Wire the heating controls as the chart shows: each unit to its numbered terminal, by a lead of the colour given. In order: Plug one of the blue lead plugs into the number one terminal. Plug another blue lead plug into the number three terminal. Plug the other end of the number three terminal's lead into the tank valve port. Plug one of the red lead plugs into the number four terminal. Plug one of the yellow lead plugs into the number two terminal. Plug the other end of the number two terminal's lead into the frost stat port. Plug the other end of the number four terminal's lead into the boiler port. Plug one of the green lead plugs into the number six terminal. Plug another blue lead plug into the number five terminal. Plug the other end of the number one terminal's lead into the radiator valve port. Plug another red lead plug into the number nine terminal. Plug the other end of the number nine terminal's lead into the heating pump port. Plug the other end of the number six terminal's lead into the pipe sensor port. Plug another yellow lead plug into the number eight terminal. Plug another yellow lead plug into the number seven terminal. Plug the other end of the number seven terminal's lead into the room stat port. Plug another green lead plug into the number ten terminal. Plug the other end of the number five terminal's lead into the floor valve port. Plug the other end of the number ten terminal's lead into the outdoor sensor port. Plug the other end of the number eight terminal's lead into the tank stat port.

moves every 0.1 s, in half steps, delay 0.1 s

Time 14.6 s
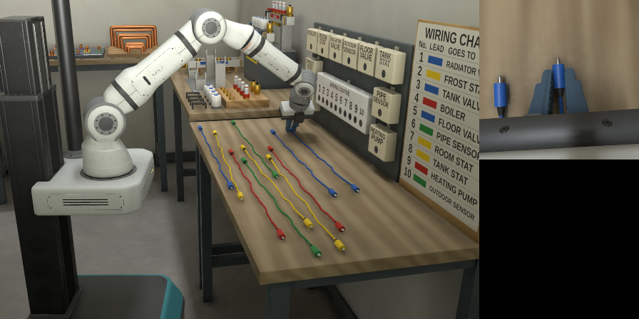C520 R544633692488582556597499522012e475539634

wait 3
R500472500500504500500
R498446500500510500500
R496436499500522500500
R494454499500532500500
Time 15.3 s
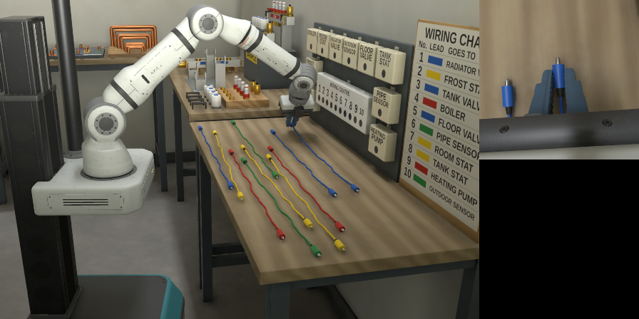C520 R544626692491582556598499518011e472536633

R496470499502538500500
R496476499500540500500
R498478500500540500500
R498478500500540500500
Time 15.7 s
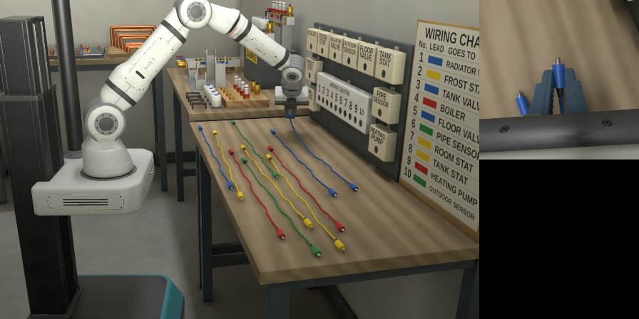C520 R543620691506582557600500491011e464528631

R498478498500540500500
R500480498500540500500
R500480500500540500500
R500480500500540500500
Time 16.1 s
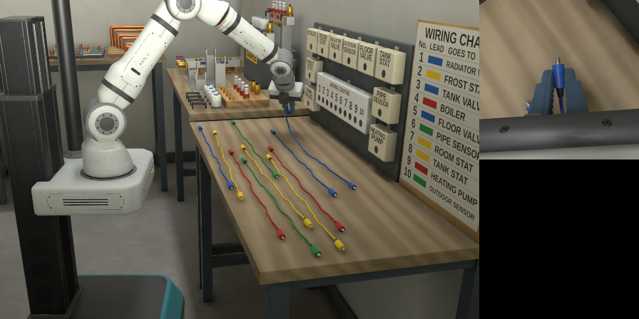C520 R543616691521582553593500463011e457522631

R500478498498540500500
R502478498498540498500
R506476501500540498500
R506478501500542500500
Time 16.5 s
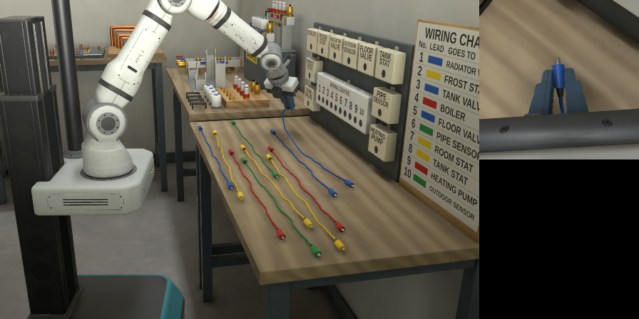C520 R543611691536582545579499439012e450517631

R510480500500542500500
R512480502500540500500
R514480502500540500500
R514482500500542500500
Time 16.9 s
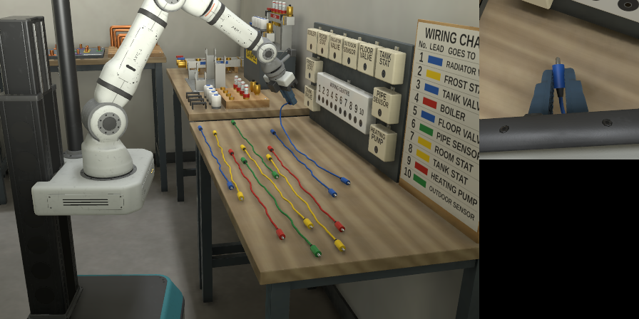C520 R545607691547582533558499419012e446516633

R516486501500542500500
R520488501500540500500
R528492504500538500500
R532496505500532498500
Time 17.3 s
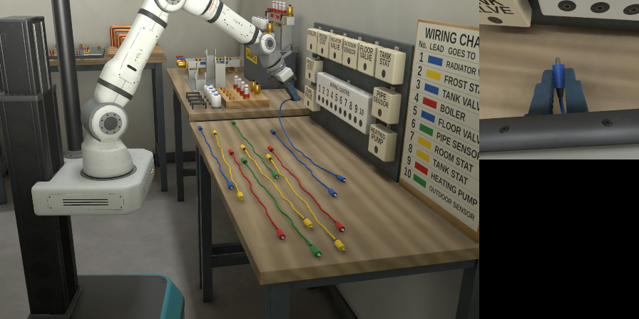C520 R549604691554582519533499406012e445516636

R524498504500520498500
hold
hold
hold
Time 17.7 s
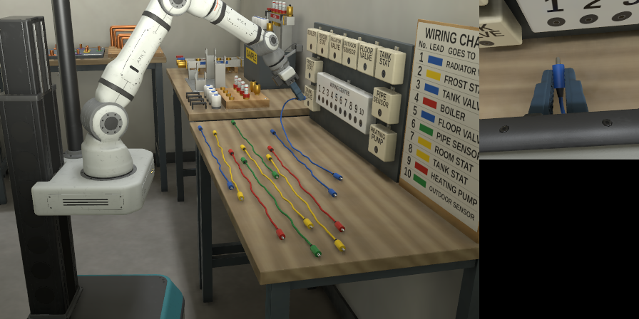C520 R553604692557582512522499402012e448519639

hold
hold
R514500502
R528500504502500502500
R536502506
